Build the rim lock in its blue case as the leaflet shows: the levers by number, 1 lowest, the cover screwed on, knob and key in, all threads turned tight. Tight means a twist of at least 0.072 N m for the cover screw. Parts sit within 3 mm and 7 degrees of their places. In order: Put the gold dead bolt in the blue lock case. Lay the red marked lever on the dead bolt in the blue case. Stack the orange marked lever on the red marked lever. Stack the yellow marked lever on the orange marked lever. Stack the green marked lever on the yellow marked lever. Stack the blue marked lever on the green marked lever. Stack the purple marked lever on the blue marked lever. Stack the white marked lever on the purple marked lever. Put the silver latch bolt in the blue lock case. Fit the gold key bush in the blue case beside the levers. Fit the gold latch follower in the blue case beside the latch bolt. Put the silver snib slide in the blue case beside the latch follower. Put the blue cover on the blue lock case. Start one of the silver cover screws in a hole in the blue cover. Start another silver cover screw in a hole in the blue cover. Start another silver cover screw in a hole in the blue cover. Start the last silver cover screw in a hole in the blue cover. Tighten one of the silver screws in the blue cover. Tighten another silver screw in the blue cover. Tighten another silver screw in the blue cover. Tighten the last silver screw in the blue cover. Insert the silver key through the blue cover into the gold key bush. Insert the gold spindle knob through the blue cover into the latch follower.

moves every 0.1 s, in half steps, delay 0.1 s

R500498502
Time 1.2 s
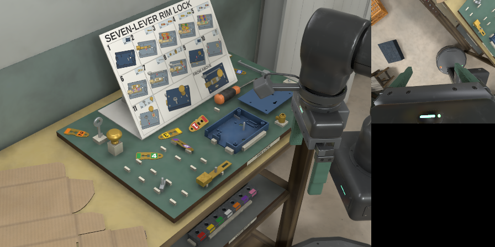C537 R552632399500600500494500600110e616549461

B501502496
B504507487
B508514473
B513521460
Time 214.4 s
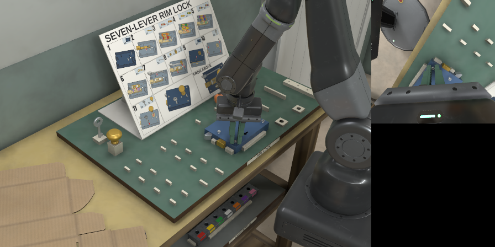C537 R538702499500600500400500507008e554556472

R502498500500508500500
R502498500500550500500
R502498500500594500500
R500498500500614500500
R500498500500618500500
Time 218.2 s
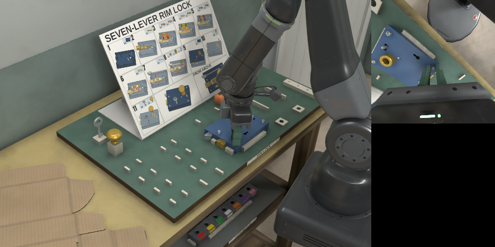C537 R538702500500600500525500403014e554557472

R500498498500388500500
R500500498500388500500
R502500500500390500500
R502498500500390500500
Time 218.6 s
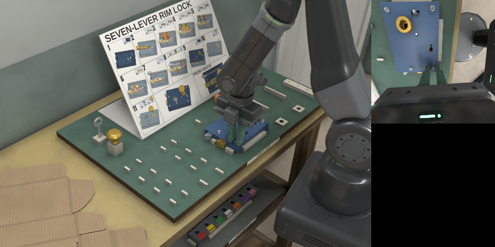C537 R538702499500600500589500454014e554557472

R500498500500388500500
R500500498498388500500
R500500500498390500500
R502500500500390502500
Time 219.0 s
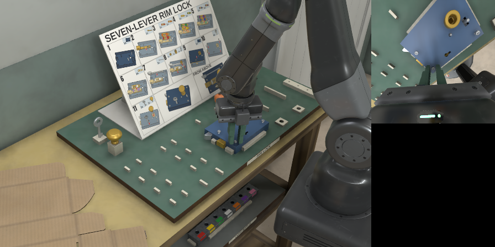C537 R538702499500600499594500535014e554557472

R502498500500388502500
R502498498500388500500
R500500498500390500500
R500500498500390500500
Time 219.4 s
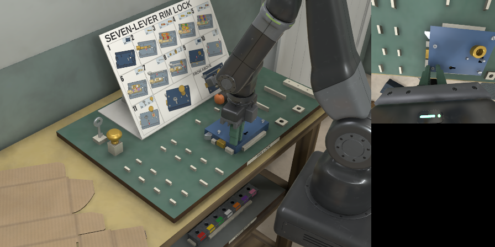C537 R538702499500600499537501593014e555556472

R500498500500388500500
R500498500500388500500
R502500500500390500500
R502500500500390500500
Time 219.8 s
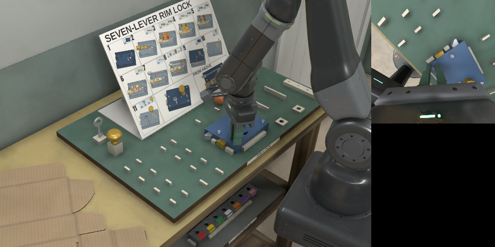C537 R538702499501600499447501585014e554556472

R502500500500388502500
R500498500500388502500
R500498498500390500500
R500498498500390500500
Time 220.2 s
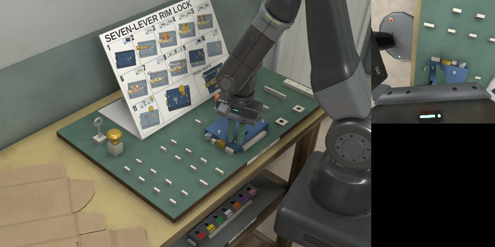C537 R538702499501600500402501517014e554556472

R502500500500390500500
R502500500500390502500
R502500500500388502500
R500498500500396500500
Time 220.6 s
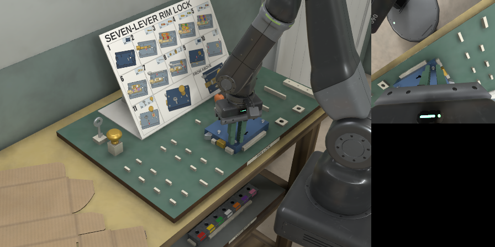C537 R538702500500600500415500447014e555556472

R500498498500436500500
R500500498500478500500
hold
R502500500500500500500
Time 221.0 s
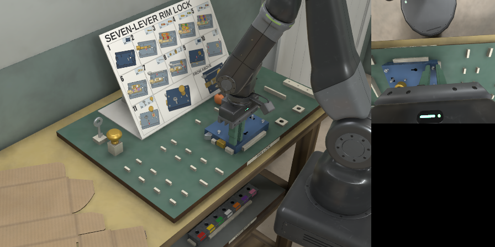C537 R538702499501600500434500425014e554556472

hold
hold
R500498500500500500486
hold
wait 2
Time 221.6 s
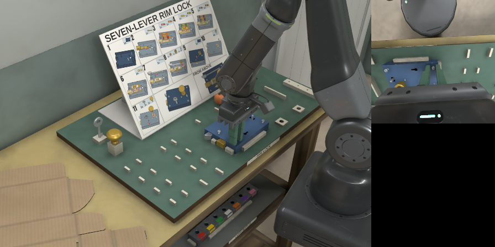C537 R538702500501600500434500425008e555556472

R502500498500508502500
R502500498500550500500
R502500498500594500500
R502500498500616500500
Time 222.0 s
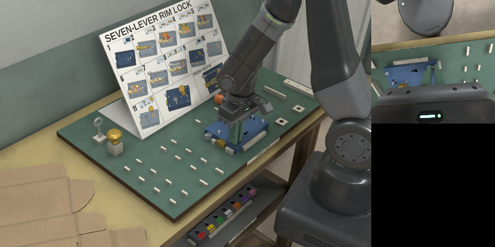C537 R538702500500600500417500444007e555556472

R502500498500620500500
R502500498500618498500
R500500498500618498500
R500500498500620500500
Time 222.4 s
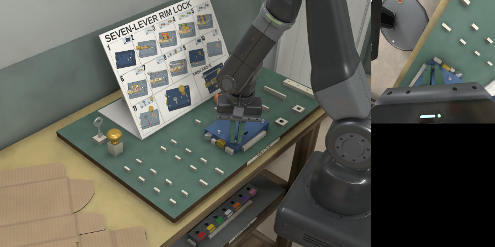C537 R538702500500600500408500540007e555556472

R500500498500620500500
R500500498500620500500
R500500498500618500500
R500500500500618500500
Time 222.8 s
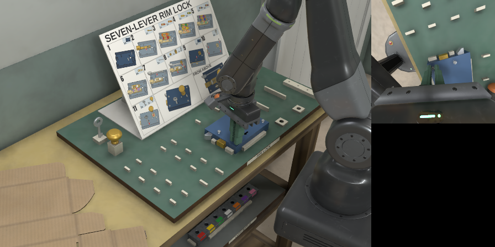C537 R538702499500600500464500593007e555556472

R500500500500620500500
R500500500500620500500
R500500500500620500500
R500500500500620500500
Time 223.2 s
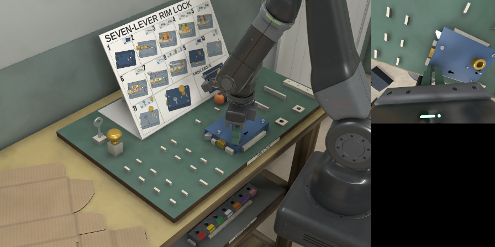C537 R538702499500600500550500587007e555556472

R500500500500618500500
R500500500502618500500
R500500500502620500500
R500500500500620500500
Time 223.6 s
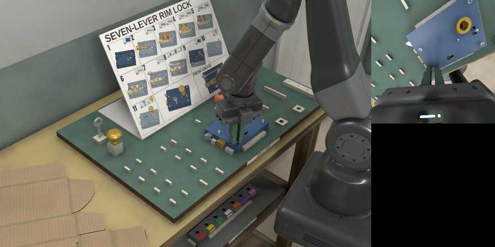C537 R538702499500600500599500515007e554556472

R500500500500618500500
R500500500502618500500
R500500500502620500500
R502500500500620500500
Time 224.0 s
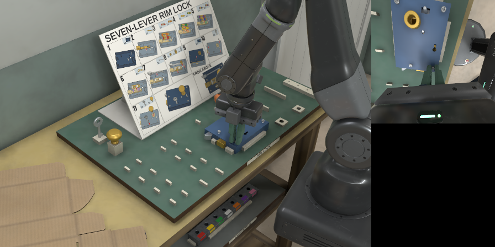C537 R538702499500600500566500425007e554556472

R502500500500620500500
R502500500500620500500
R500500500500610500500
R500500500500570500500
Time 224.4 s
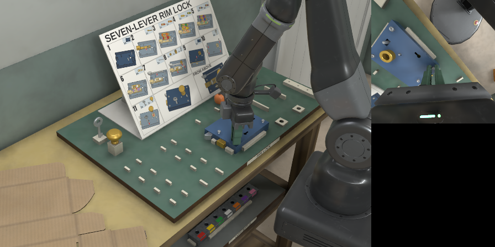C537 R538702499500600500494500400008e554556472

hold
hold
hold
R502500500502500500510
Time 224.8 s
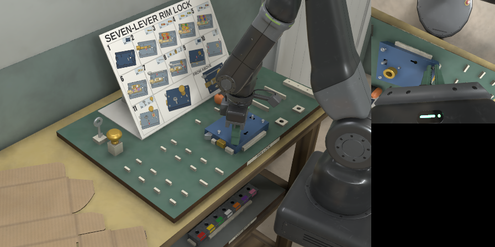C537 R538702499500600500474500403007e554556472

R502500500502500500507
R502500500500500500500
hold
hold
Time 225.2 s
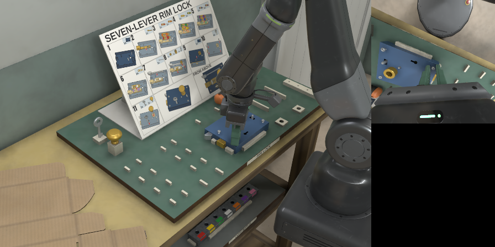C537 R538702500500600500474500403014e554556472

hold
R500496498500476500500
R500490498500432500500
R502482500500400500500
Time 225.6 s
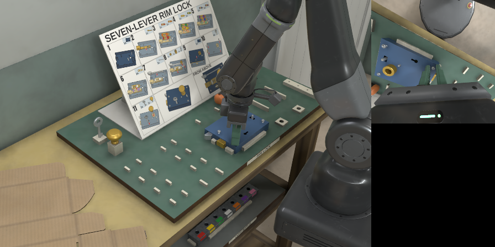C537 R538701499500600500497500400014e555556472

R506478505500390500500
R511478509500388500500
R516484516500388500500
R520490520500390500500
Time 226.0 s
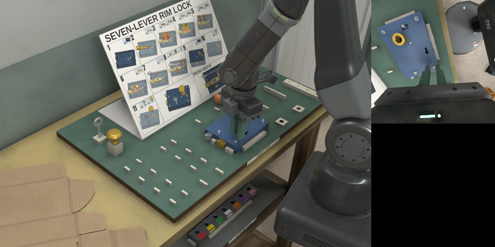C537 R540697502500600500579500438014e561554470

R522496523500390500500
R522498523500388500500
R522500523500388500500
R524500523500388500500
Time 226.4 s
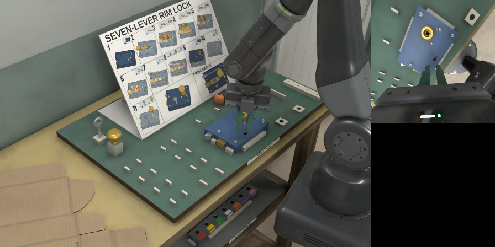C537 R545696507499600500599501517014e563553473

R524500523500388500500
R524498523500390498500
R522498523500390498500
R522500523500388500500
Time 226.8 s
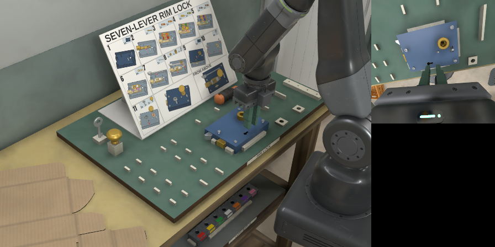C537 R550696512500600499554501584014e565554476

R523500525500388500500
R524500523500388500500
R522500523500388500500
R522500523502388500500
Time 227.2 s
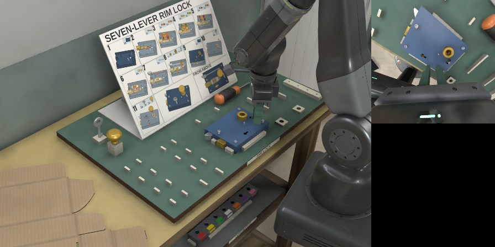C537 R554696517500600499483501599014e567554480

R522502523502390500500
R520506520500390500500
R516512516500388500500
R511514509500388500500
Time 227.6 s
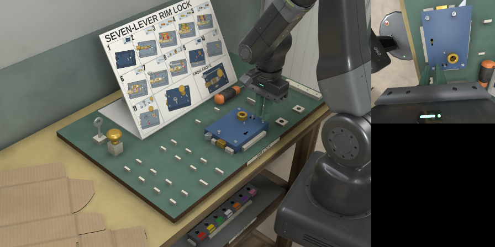C537 R559698521500600499416500554014e568555484

R506514503500388500500
R502514500500390500500
R500512498500390502500
R500508498500414502500
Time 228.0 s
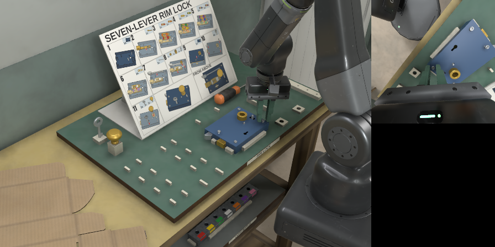C537 R559701522500600499406500466014e566557487

R500502498502458500500
R500500500
hold
hold
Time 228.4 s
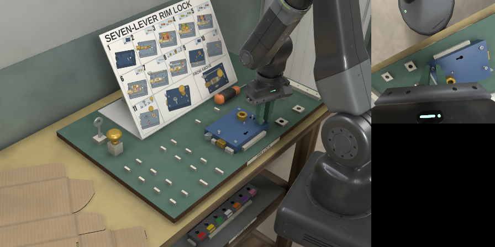C537 R559702522500600500410500457014e565557488

R500498498500500500486
hold
hold
hold
hold
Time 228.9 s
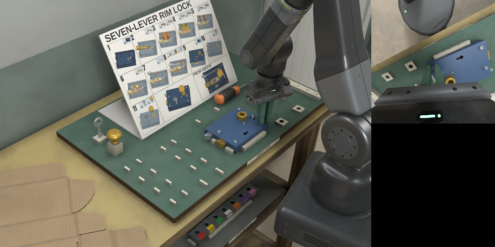C537 R559702522500600500410500456008e565557488

hold
R500500500500526500500
R500500500500574500500
R500500500500608500500
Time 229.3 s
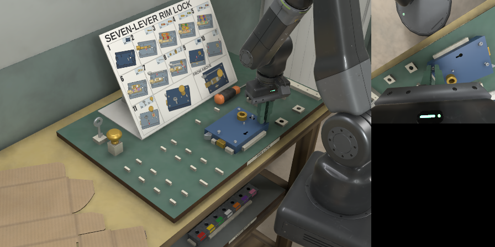C537 R559702522500600500400500491008e565557488

R502500500500618500500
R502500500500620500500
R502500500500620500500
R502500500500618498500
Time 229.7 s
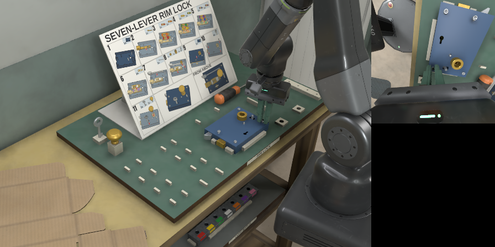C537 R559702522500600499431500572008e566557488

R502500500500618498500
R502500500500620498500
R502500500500620500500
R502500500500618500500
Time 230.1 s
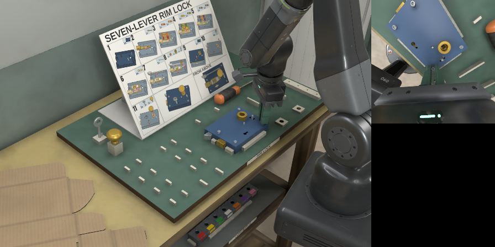C537 R559702522499600499503501600008e566557488

R502500500500618498500
R502500500500620498500
R502500500500620498500
R502500500500620500500
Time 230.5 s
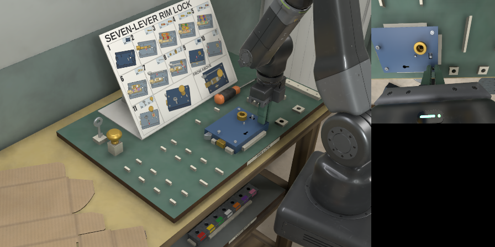C537 R559702522500600499580501560008e566557488

R502500500500618500500
R502500500500618498500
R502500500500620498500
R502500500500620500500
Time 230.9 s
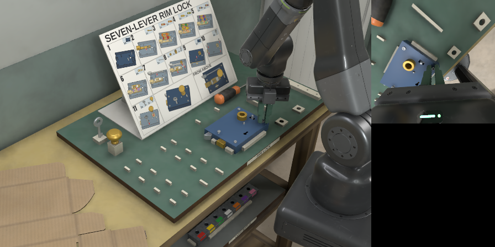C537 R559702522500600499593500464008e566557488

R502500500500618500500
R502500500500618498500
R502500500500620498500
R502500500500620498500
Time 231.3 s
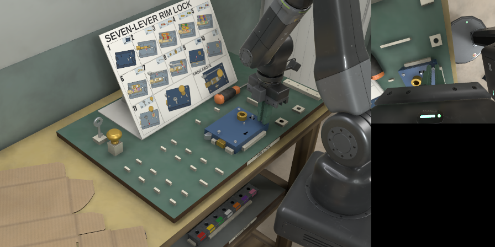C537 R559702522500600499541499409008e566557488

R502500500500618498500
R502500500500618498500
R502500500502620498500
R502500500502592498500
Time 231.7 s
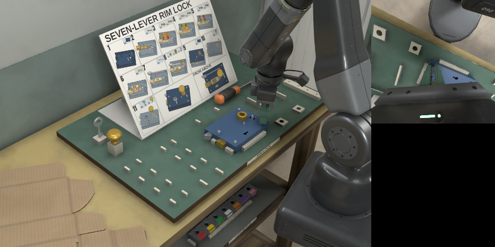C537 R559702522500600499454499411008e566557488

R502500500500544500500
R502500500500512500500
hold
hold
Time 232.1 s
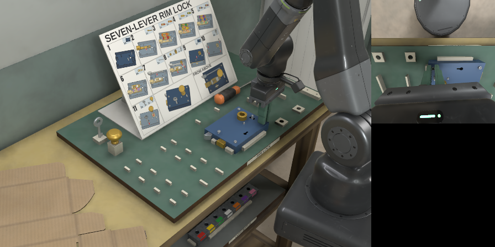C537 R559702522500600499437499422008e566557488

R502500500500498500510
R502500500500498500506
hold
hold
R500500498502472498500
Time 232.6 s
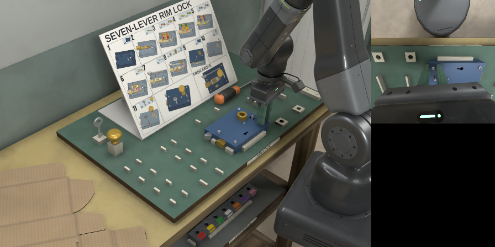C537 R559702522499600499438499422014e566557488

R500500498502426500500
R500498498500392500500
R500498500500382500500
R500500500500382502500
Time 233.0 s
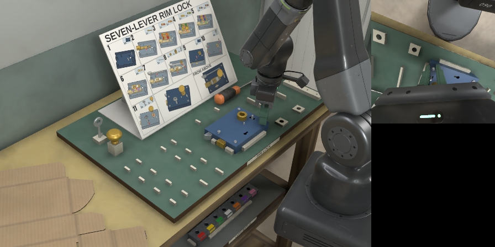C537 R559702522500600500492500400014e565557488

R500500498500382502500
R500498498500380500500
R500498498500380500500
R500500500500382500500
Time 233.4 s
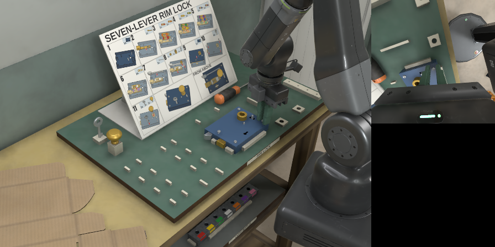C537 R559702522500600500572500431014e566557488

R500500500500382500500
R500500498500382500500
R500500498500382502500
R502498498500380502500
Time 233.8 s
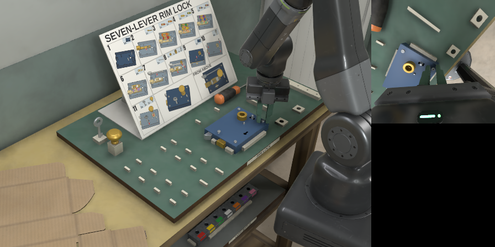C537 R559702522500600499597501523014e565557488

R502498498500380500500
R500500498500382500500
R500500498500382500500
R500500500500380500500
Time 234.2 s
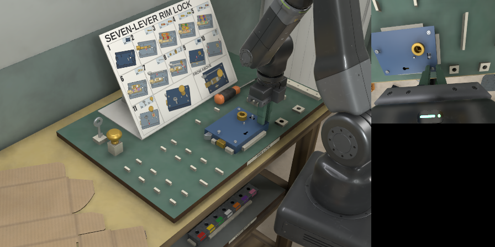C537 R559702522500600499543501590014e565557488

R500498498500380500500
R500498498500382502500
R502500498500382502500
R502500500502382500500
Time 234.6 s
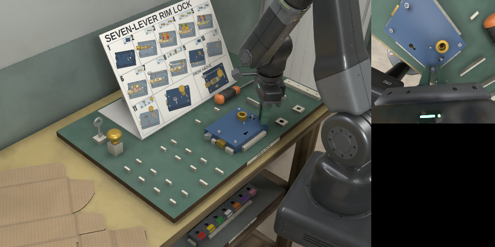C537 R559702522500600499456501590014e566557488

R500500498502382500500
R500498498500408500486
R500498500500454500500
hold
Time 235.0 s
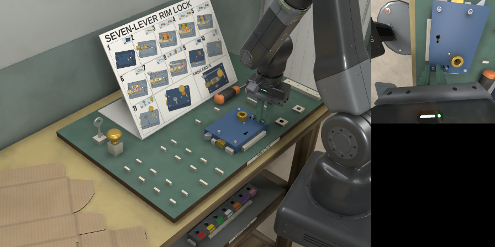C537 R559702522500600499412501547014e565557488

R500500498
hold
hold
R500500498500528500500
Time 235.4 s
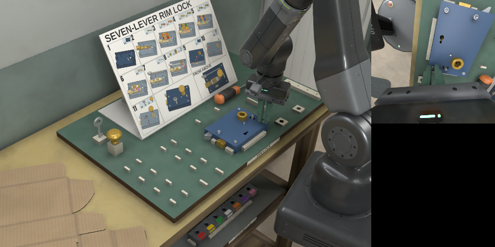C537 R559702522500600500411501545008e565557488

R500500498500574500500
R500500498500608500500
R500500498500618500500
R500500500500618500500
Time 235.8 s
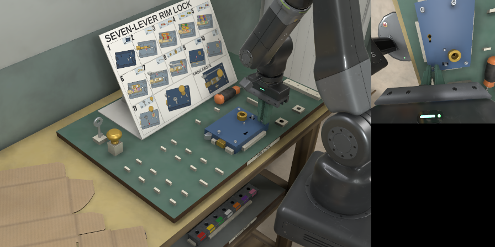C537 R559702522500600500451501587008e565557488

R500500500500620500500
R500500500500620500500
R500500500500618500500
R500500500500618500500
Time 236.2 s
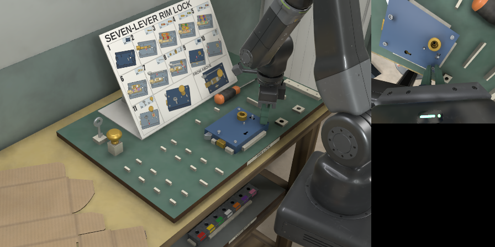C537 R559702522500600499547501588008e566557488

R500500502500620498500
R500500502500620498500
R500500502502618500500
R500500502502618500500
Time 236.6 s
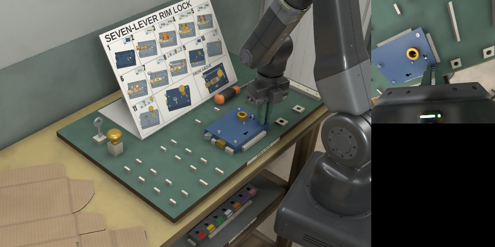C537 R559702522500600499596500529008e566557488

R500500502500620498500
R502500502500620498500
R502500502502620498500
R502500502502620498500
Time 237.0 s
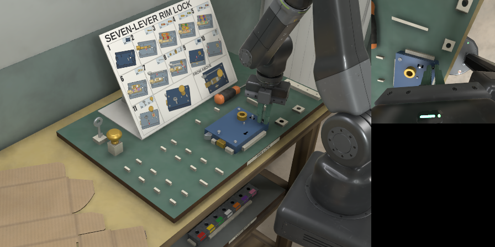C537 R559702522500600499575500434008e565557488

R502500502500618500500
R502500500500618500500
R504500500502620498500
R504500500500620498500
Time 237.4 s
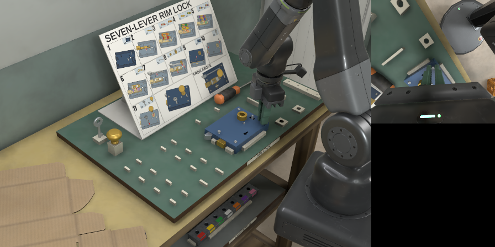C537 R559702522499600499507499400008e565557488

R504500500500618498500
R504500498500592498500
R502500498500544498500
R502500498500512498500
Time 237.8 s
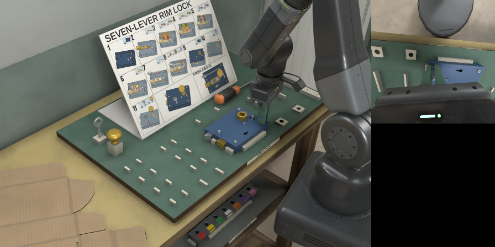C537 R559702522500600499436499423008e565557488

hold
hold
R502500498500500500510
R502500498500500500506
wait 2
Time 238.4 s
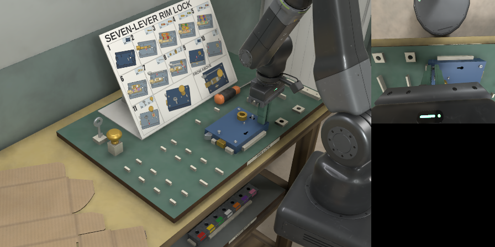C537 R559702522500600500436500423008e565557488

hold
hold
R500498500500472500500
R500498500500424500500
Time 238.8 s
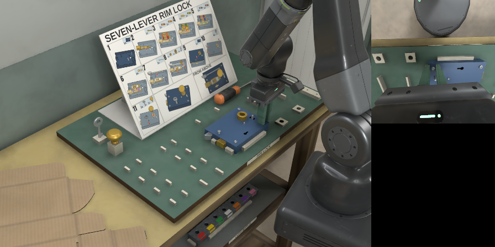C537 R559702522500600499438500422014e565557488

R500500498500392502500
R500500498500382502500
R502498498502382500500
R500498498502380500500
